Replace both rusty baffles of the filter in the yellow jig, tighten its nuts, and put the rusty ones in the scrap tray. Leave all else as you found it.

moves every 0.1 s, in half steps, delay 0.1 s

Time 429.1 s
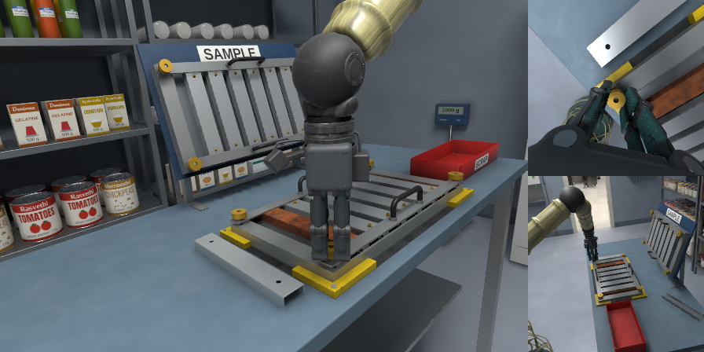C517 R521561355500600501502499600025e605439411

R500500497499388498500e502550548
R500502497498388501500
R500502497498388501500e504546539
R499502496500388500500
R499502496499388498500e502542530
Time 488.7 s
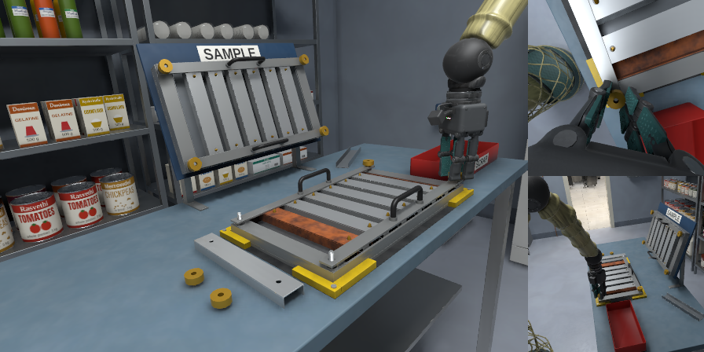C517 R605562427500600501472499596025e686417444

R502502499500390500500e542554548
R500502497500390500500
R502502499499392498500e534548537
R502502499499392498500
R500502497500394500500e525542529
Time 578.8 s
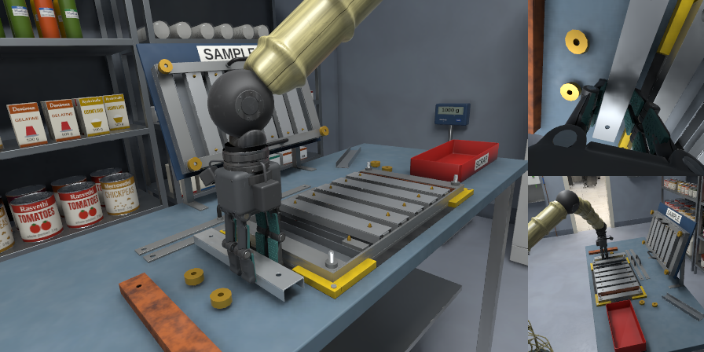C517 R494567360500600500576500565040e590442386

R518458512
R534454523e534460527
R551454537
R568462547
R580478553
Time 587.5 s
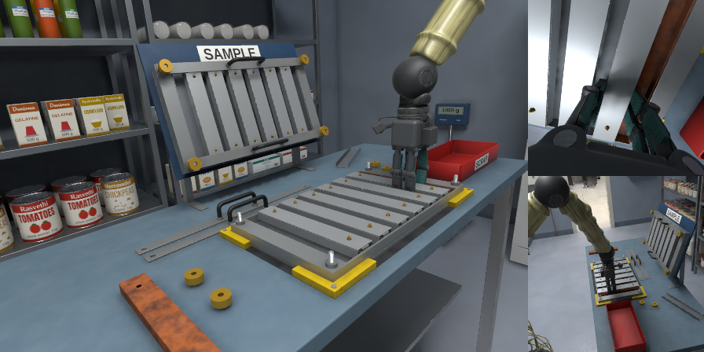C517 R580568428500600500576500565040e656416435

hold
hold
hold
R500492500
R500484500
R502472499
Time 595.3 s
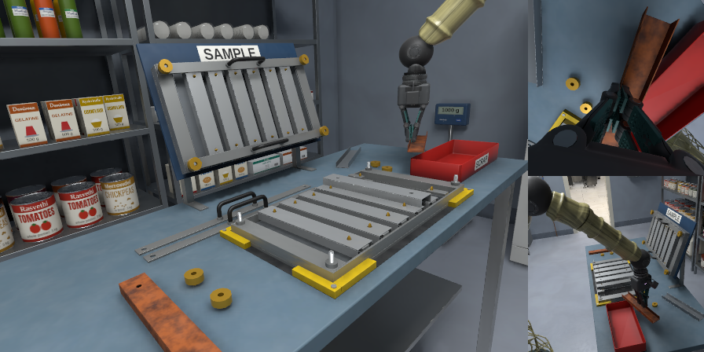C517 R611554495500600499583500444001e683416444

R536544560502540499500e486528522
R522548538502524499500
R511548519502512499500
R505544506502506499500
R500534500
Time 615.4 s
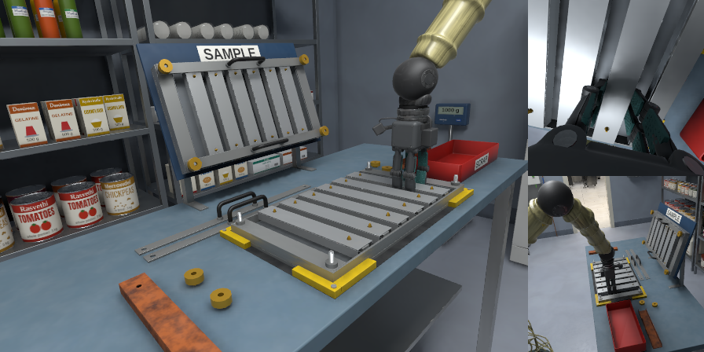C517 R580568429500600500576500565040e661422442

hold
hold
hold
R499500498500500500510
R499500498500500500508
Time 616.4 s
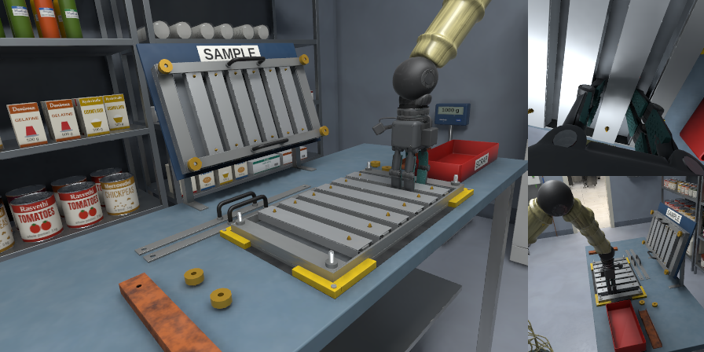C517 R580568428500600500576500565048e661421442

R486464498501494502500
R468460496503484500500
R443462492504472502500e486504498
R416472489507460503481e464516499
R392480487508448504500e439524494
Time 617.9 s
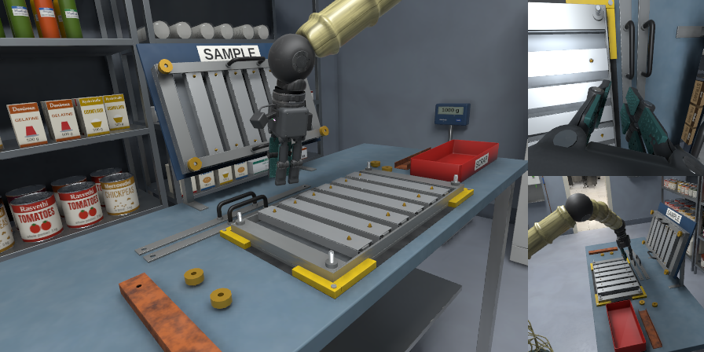C517 R502553419487598517457479588029e616443428

R416492489512458499500
R443494492510472500500
R468496496507484503500
R487498499
hold
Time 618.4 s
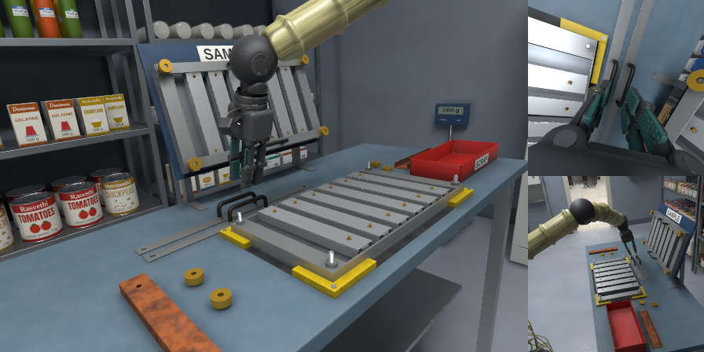C517 R488552417484597520438474574029e607449422

hold
hold
R499506498
R500514500
R500526500
R500534500e494520505
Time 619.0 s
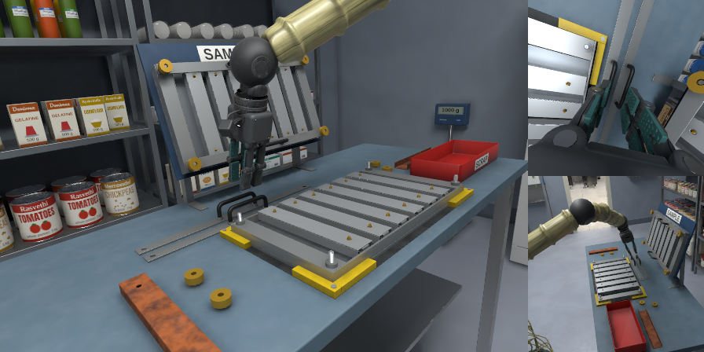C517 R488554417483597520438474574029e607450422

R500540500
R500544500
R499538498
R499530498
R502518499
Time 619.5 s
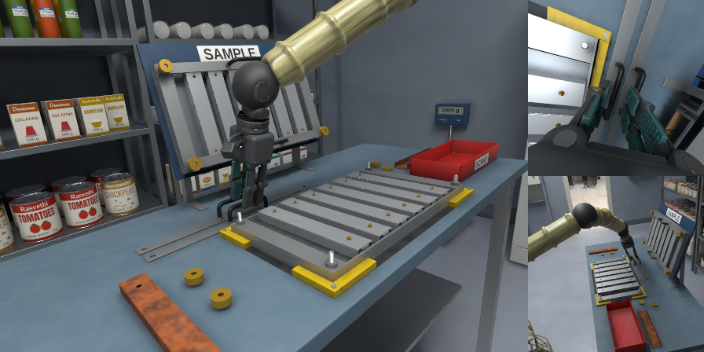C517 R488564417483597520438474574029e604455422

R503512500
hold
R500502500
hold
hold
R500498500500500500472
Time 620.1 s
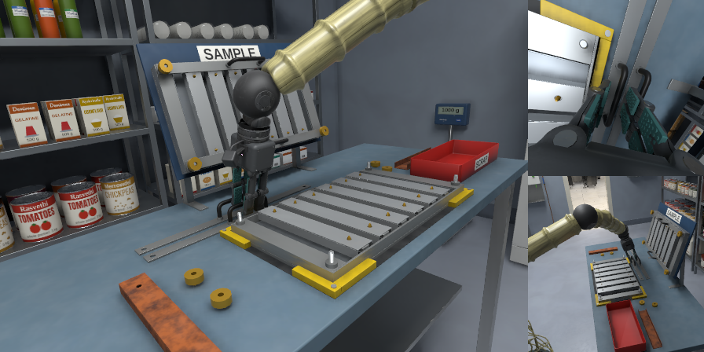C517 R488567417483597520438474574029e604456422

hold
hold
R500500497
hold
hold
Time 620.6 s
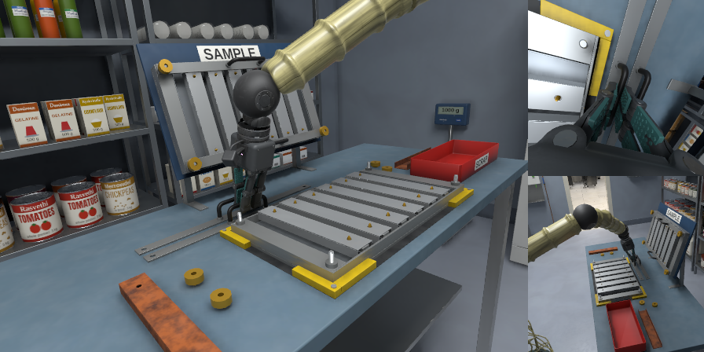C517 R488566417483596520438474574009e604456422

R500498500
R500496500
R500488500
R500478500
R503468498e509488506
R506462495
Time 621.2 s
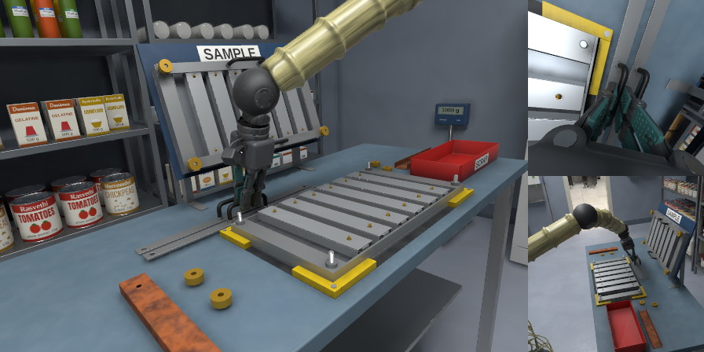C517 R488564417483597520438474574009e605454423

R517452493
R535444487
R558446478
R581454472e557436518
R596466465e565438522
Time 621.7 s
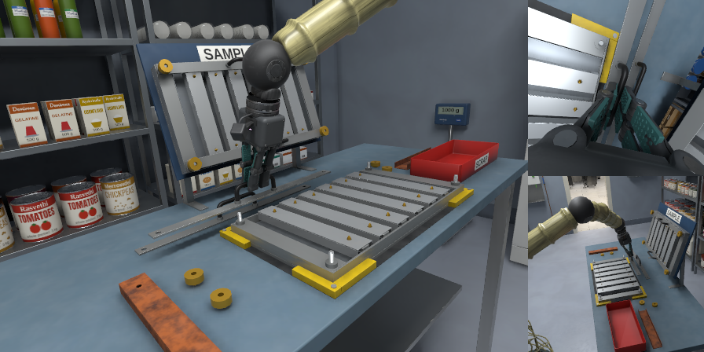C517 R498552414482596520438473574009e615441425

R607480460e566442519
R611490459e562446514
R613494458e561448510
R614494457e560450508
R616494459e561452506
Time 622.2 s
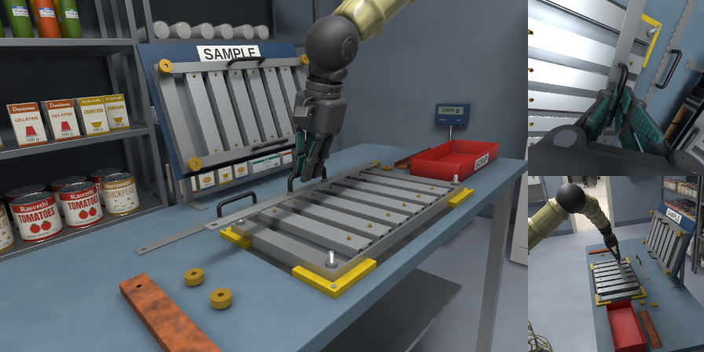C517 R526548403482596520438473574009e632426429

R616494459e558454502
R614494457e557458501
R605498461e550464498
R590506467e539474499
R567512474
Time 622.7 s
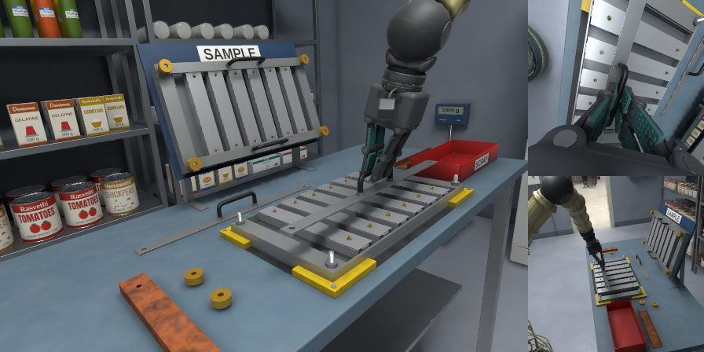C517 R555548393482596520438473574009e646415429

R542518482
R521520492
R508516497
R502508499
hold
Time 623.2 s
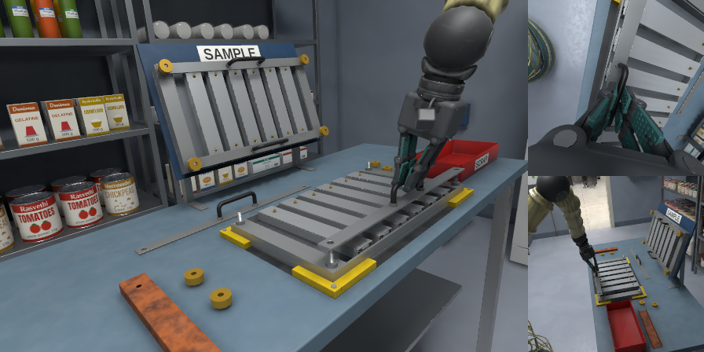C517 R563552390483596520438474574009e646414428

hold
hold
hold
R502500499503500500500
R502504499504500502500
R502508499
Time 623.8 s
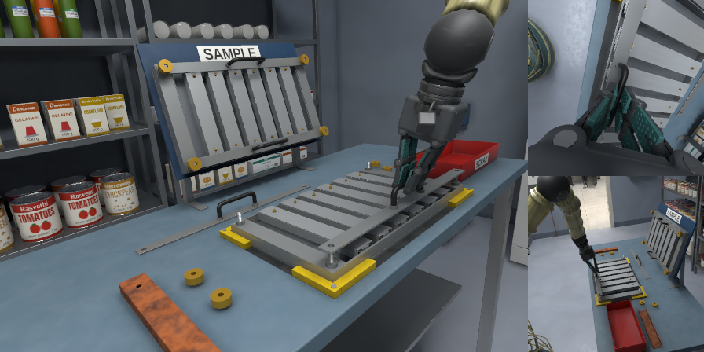C517 R564553390482596522438472573009e645414427

R502510499
R501510502
R500508500
R500508497
R500508497e495510506
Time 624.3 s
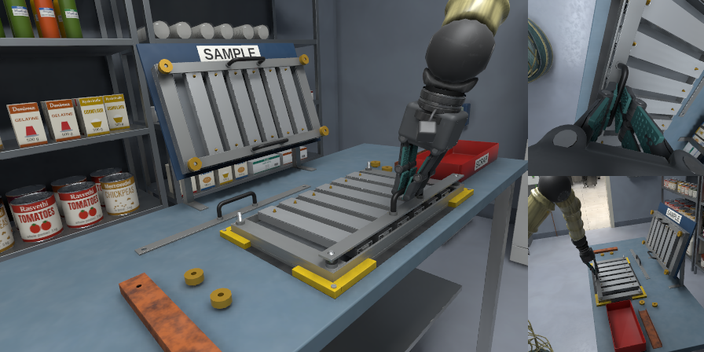C517 R564556390482596522438472573009e643415427

R500510500e495510506
R500510500
R502508499
R502508499
R502508499
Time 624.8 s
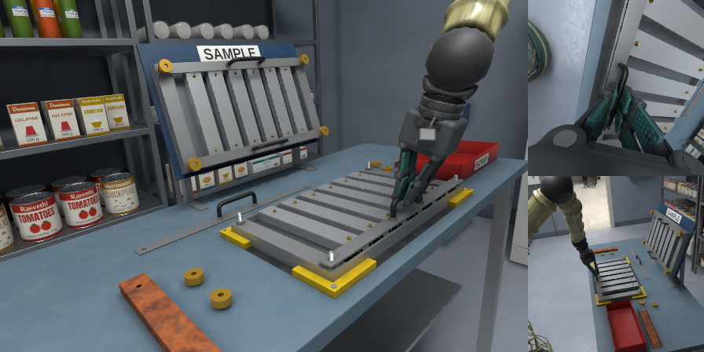C517 R564558390482596522438471573009e642417427

R500498500
hold
hold
hold
hold
hold
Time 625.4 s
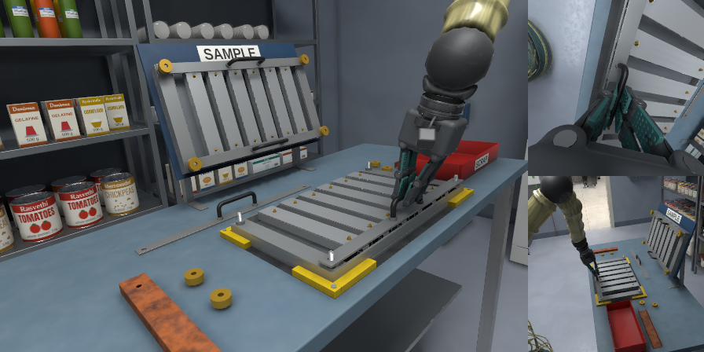C517 R564558390482596522438472573009e642416427

R502500499500500500515
hold
hold
hold
R499496498
R499488498
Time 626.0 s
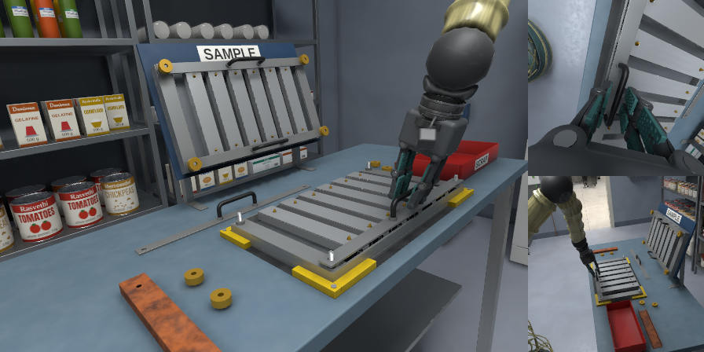C517 R564558390482596522438472573024e642416427

R497478500
R494466502
R481460508
R458460518e509502509
R433470526500500500504e491516511
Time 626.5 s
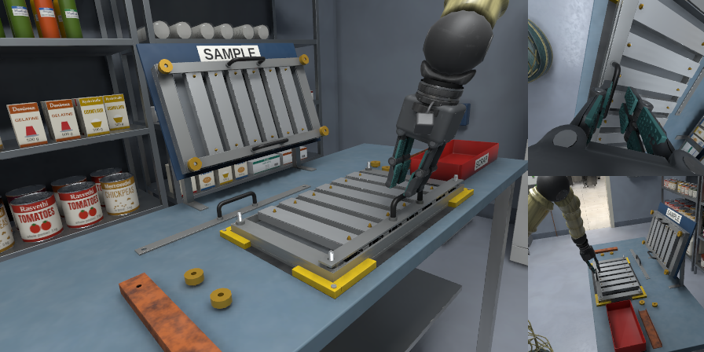C517 R561551392482596522438472573024e646414427

R408488537e469530508
R394500544499500498500e452540505
R387504545e444546504
R385504546e442548502
R386506547e440552499
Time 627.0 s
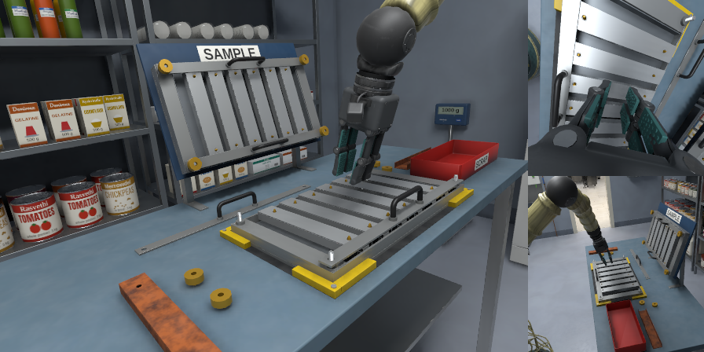C517 R535548402484596520438474574028e633425429

R386506547e440554496
R385506546e438556493
R385506546e435560488
R385506546501498502500e434564484
R389506545e434566481
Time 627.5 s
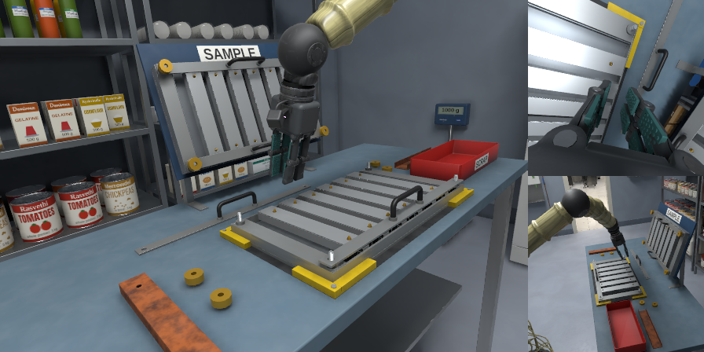C517 R504550415484597520437474574028e616441427

R400506540500500503500e440562479
R420504533e450552479
R444502521501500502500e464538481
R468500513e479522488
R485500503e491510494
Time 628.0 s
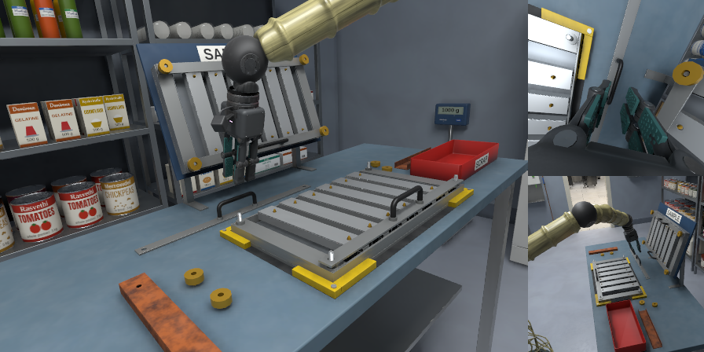C517 R483551424484597519437475574028e604454422

hold
hold
R500506500
R500514500
R500528500
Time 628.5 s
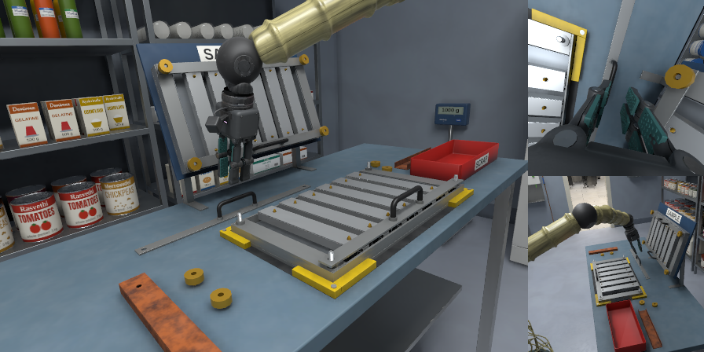C517 R482552424484597520437474574028e604455422

R500536500
R501544502
R501544502
R500538500
R499530498
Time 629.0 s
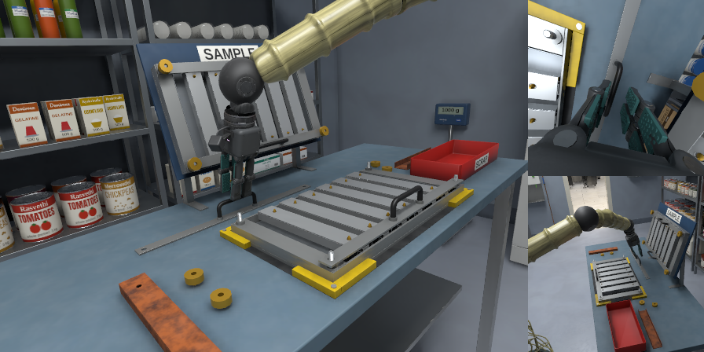C517 R482563424484597520437474574028e601460422

R499520498e498514504
R500512500
hold
hold
hold
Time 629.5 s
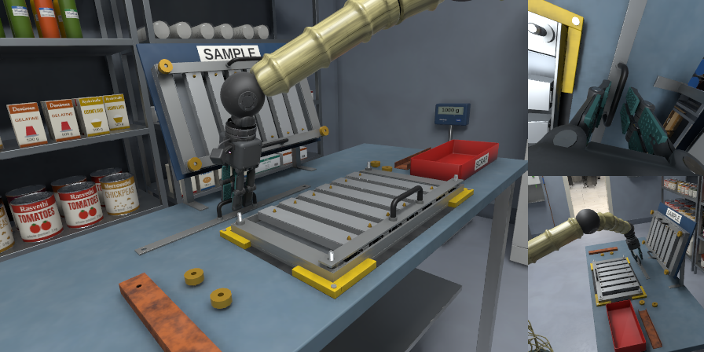C517 R482567424483597520437474574028e601462422

R500500497500500500472
hold
hold
hold
hold
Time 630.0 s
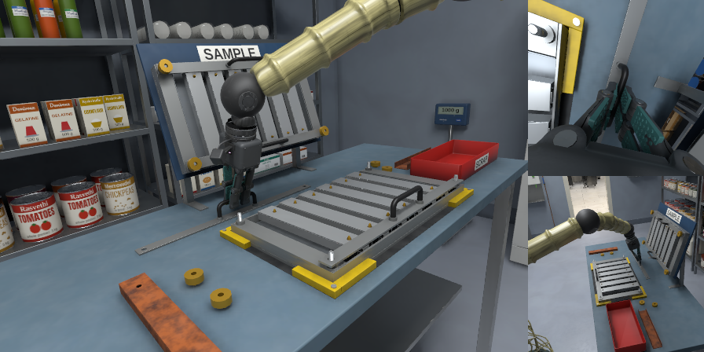C517 R482567424484597520437474574009e601462422

hold
R500496500
R500494500
R500486500
R500476500
R504468499
R513462501
R531460505
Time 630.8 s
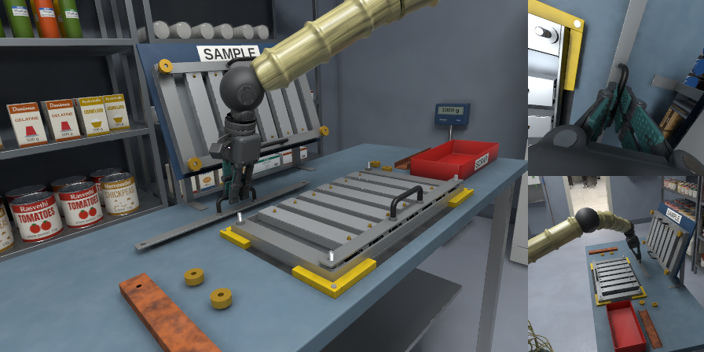C517 R482562424483597520437474574009e603458422

R554462510e547456531
R579462514e565448542
R599462518e581438548
R613462520e591436548
R618464521e597440546
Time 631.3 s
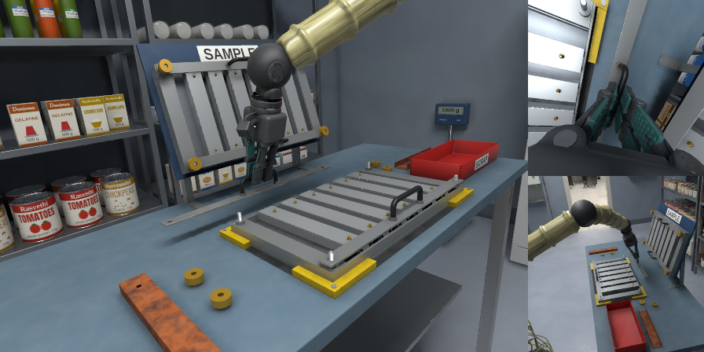C517 R501553428483596520437474573009e621443433

R610474519e591452541
R596484517e578464533
R573498512e556478524
R545510507
R522514504
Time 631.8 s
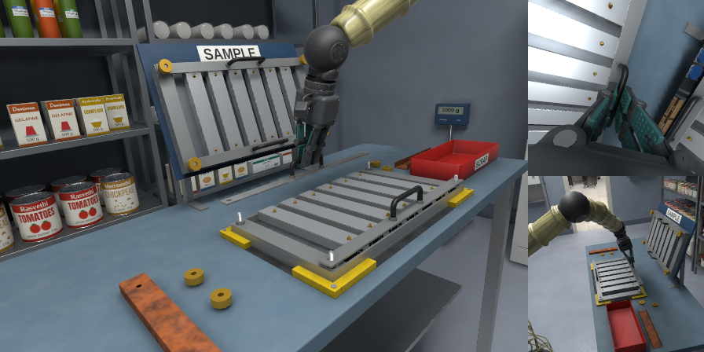C517 R526549432483597520437474573009e639435441

R508514501
R502506499
hold
hold
R502498499
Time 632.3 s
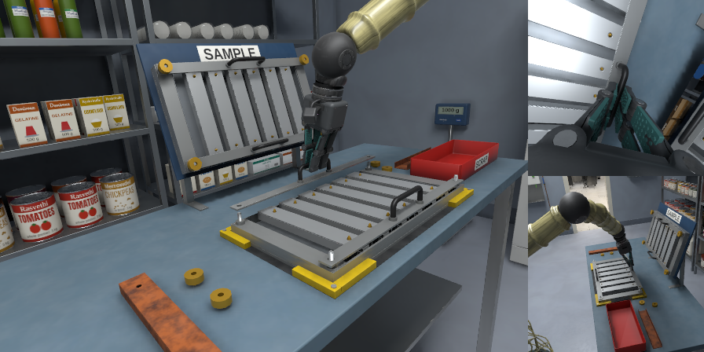C517 R528552433484597520437474574009e639435441

hold
hold
hold
R499498496
R499502496498500501500
R500506497
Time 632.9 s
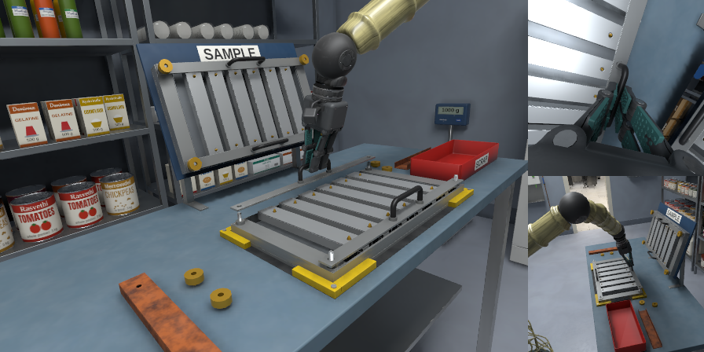C517 R528553433483597519437474574009e639436441

R500508500
R499508498
R500508497
R500510497
R502510499
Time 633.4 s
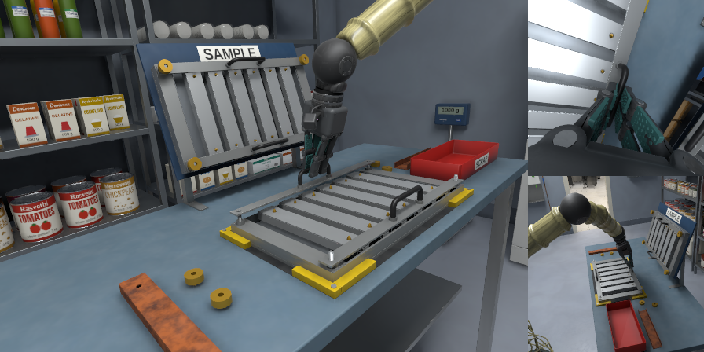C517 R528556432483597519437475574009e638437442

R502508499
R502508499
R502508499
R500508500e496510505
R500508500
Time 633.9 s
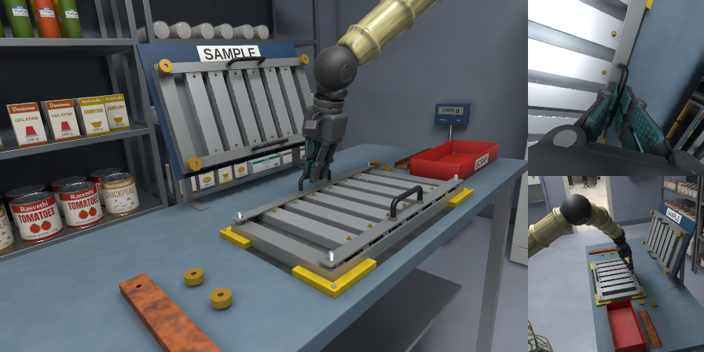C517 R528559433484597519437475574009e637438442

R500508500
R500498500500500500500
hold
hold
hold
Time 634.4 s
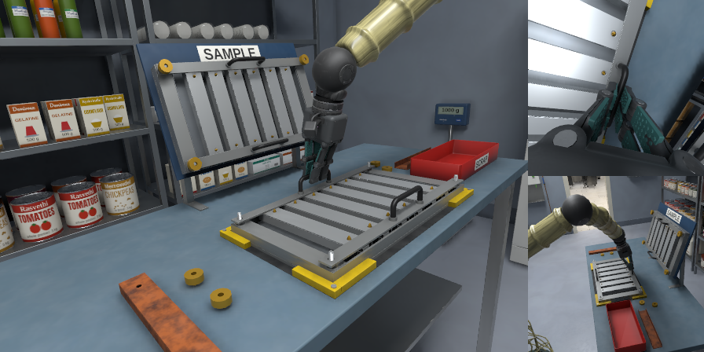C517 R528559433483597519437474574009e637438442

hold
hold
R502500499500500500515
hold
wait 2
R499496498
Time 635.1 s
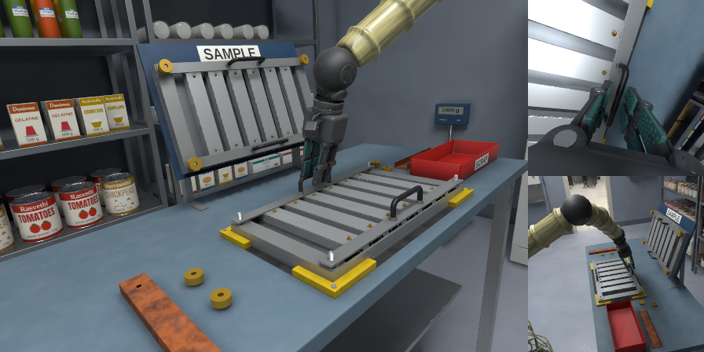C517 R528559433483597519437474574024e637438442

R499488498
R501478502
R506466505
R515460514497500500500
R527464530496502498500e546494523
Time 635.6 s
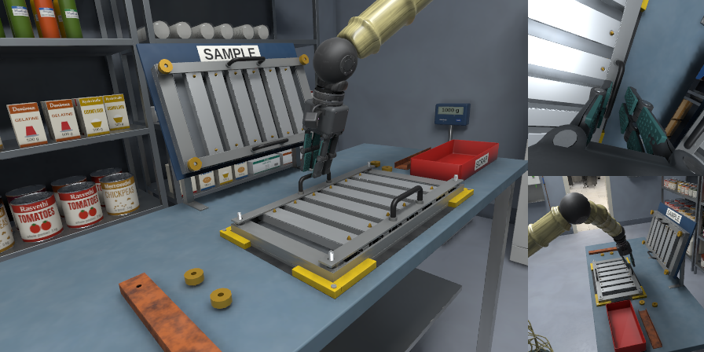C517 R529552434483597519437475574024e641435442

R543472550495504496522e559502534
R560488570492506496500e569510541
R572500583491506494500e576518547
R576506588493506493500e578522547
R576510588493506493500e575526542
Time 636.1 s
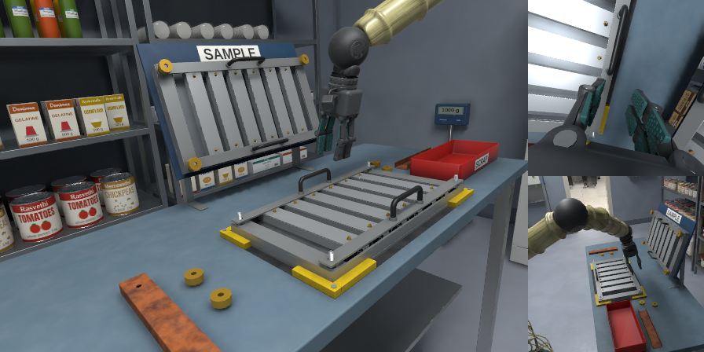C517 R545549453488598513440482578046e659438453

R578514587493508493500e574528538
R578514587493508493500e572528535
R578514587493506493500e568530533
R578514587493506493500e565530529
R579514589493508493500e563532526
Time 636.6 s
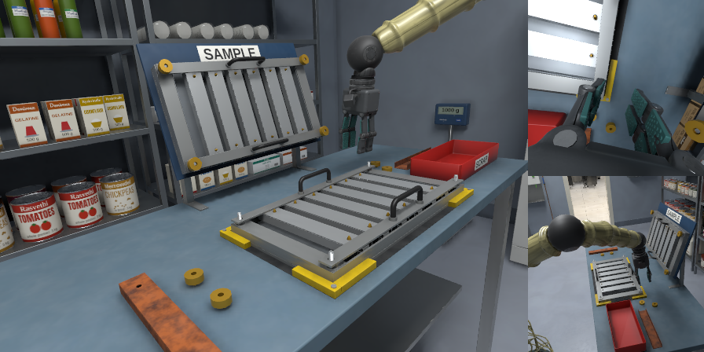C517 R566553477494600506444492583046e679447463

R574512585493506493500e557530521
R567510575495506494500e546526516
R553508560495504494500
R536506540496504495500
R519502523
